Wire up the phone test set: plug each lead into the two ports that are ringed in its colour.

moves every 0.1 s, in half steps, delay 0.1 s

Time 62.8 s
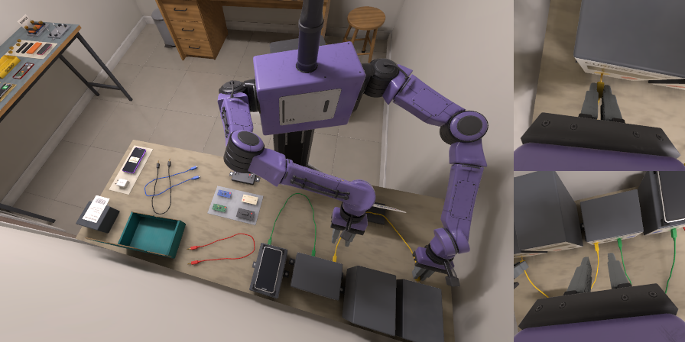C563 R549707284489591459404500527032e479630329 L620744258489590459404500527012e639658355

hold
hold
L497498488
L494498478
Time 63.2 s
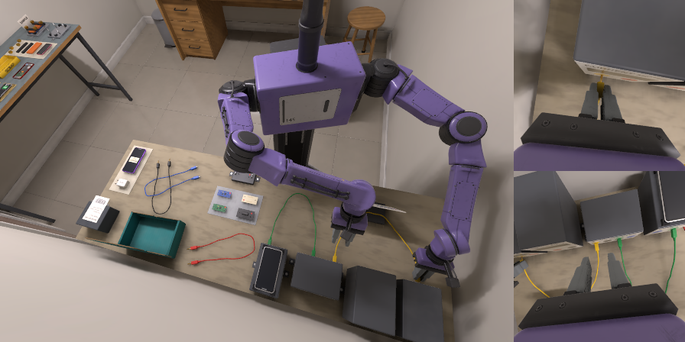C563 R549707284489591459404500527032e479630329 L620744257488591459404500527012e639659355

L491498471
L491498469
L490500466
L490500463
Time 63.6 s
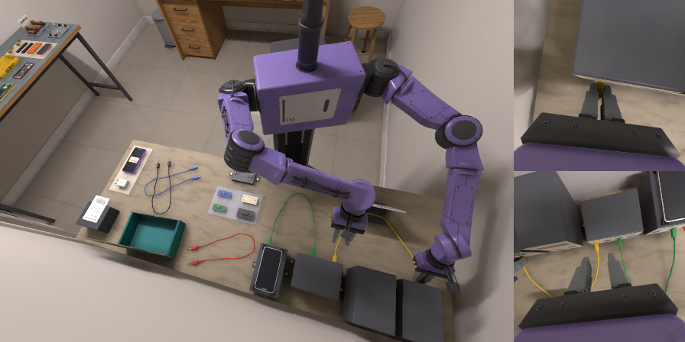C563 R549706284489591459404500527032e479630329 L619743254489591460404500527012e635660352

L489500465
R497504490 L489500467
L492500480
R495506486 L496500492
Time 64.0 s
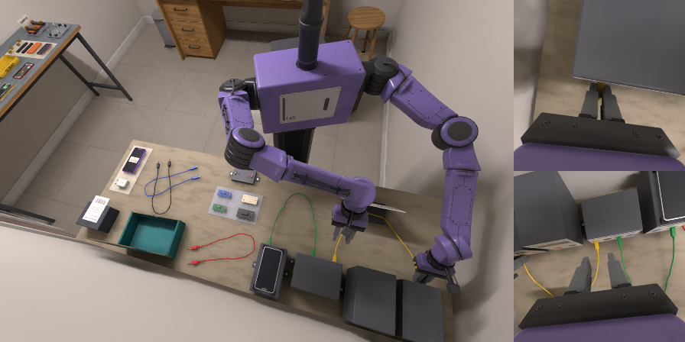C563 R549706285489590459404500527032e479630329 L619743254489591461404500527012e633661351

R495506489 L497500500
L498500506
R498502499 L498500506
R502500501 L498500506
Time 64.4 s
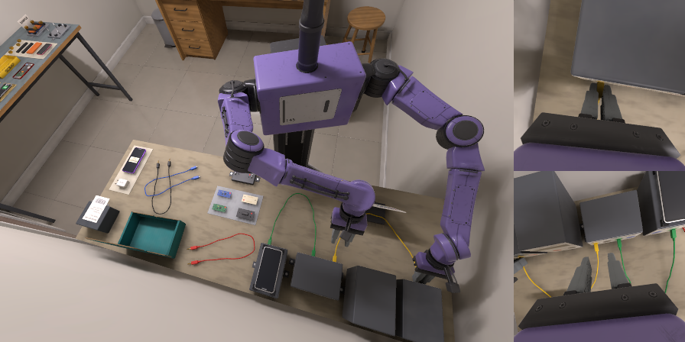C563 R548707283489591459404500527032e478630329 L619744254489591459404500527012e637659353

hold
L500498507
R502498501
hold
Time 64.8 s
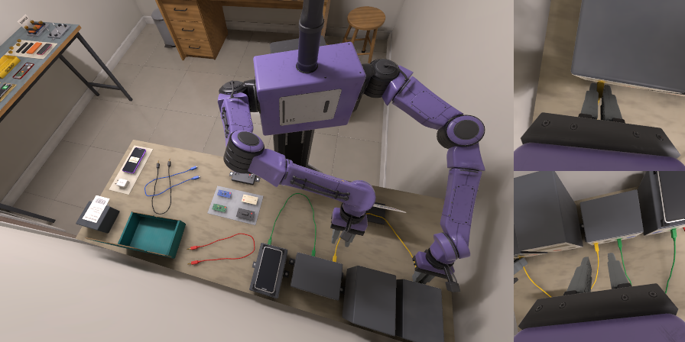C563 R549707283489591459404500527032e479630330 L619744254488590458404500527012e637659353

R500498503
hold
L501498508503500500520
R498498503
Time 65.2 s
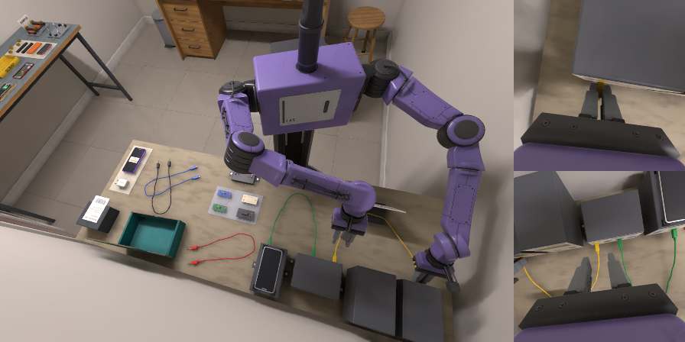C563 R549707283489591459404500527032e479630330 L619744255488590459404500527026e637659354

L499498504
R497500500
R492500501 L498494499
R476498505500504500500 L501474506
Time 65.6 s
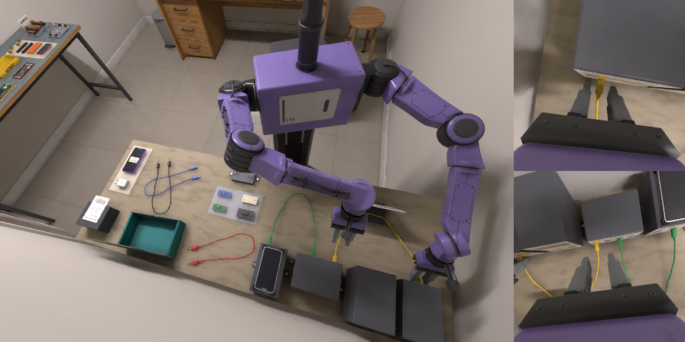C563 R549707284489591459404500527032e479630329 L619743256489591460404500527032e637659354

R458494514500508500500 L503446512
R439492520500512500500e453474503 L504416518
R425490525500514500500 L492404521498502499500
R414490527502514501500 L459418527500504500500
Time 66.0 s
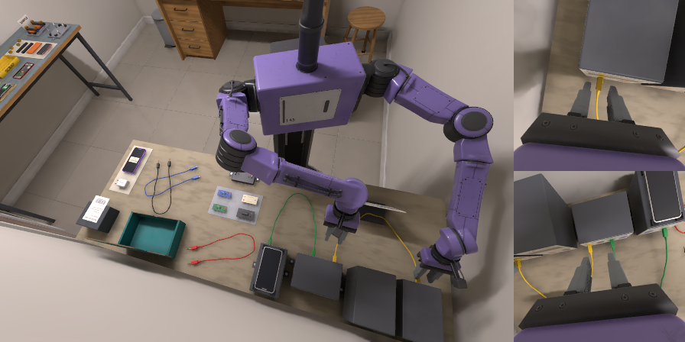C563 R540706287487591460405500532032e471626330 L620732258489591459404500527032e642652357

R411490527502514501500 L425446532499508502500
R410490526502516501500 L397470537499510502500
R410490526503516500500 L386484541499512502500
R410490529502516501500 L381490542499512502500
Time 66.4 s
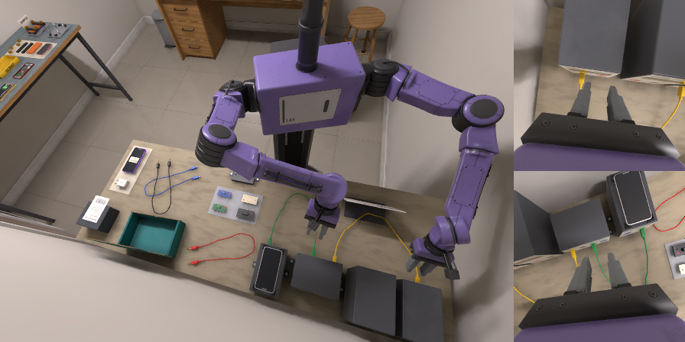C563 R525704291483591462409500540032e459622332 L605724264486590459405500532032e643647359

R410490529502516501500 L381490542499512502500
R410490529500516500500 L380492544499512502500
R414490527500516500500 L381490542499512502500
R420492526502514501500 L380492544499512502500
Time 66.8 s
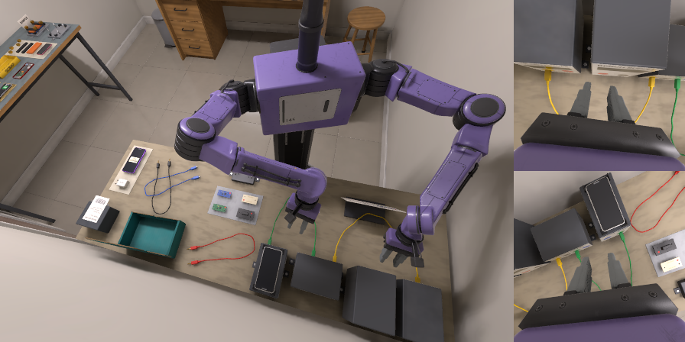C563 R509702296480591463413501549032e446619336 L584723271483590459408500539032e641644357

R432492522502512501500 L384492542499510502500
R446494517502510501500 L389492541499510502500e468496472
R462496512500508500500 L400492536499510502500
R480498508 L420492529
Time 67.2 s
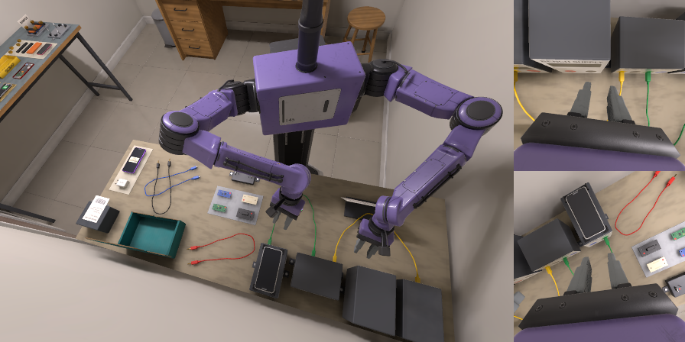C563 R500701299478591465416500554032e438618339 L567721277480589459410500543032e637643353

L446496520500506500500
L472498512
hold
hold
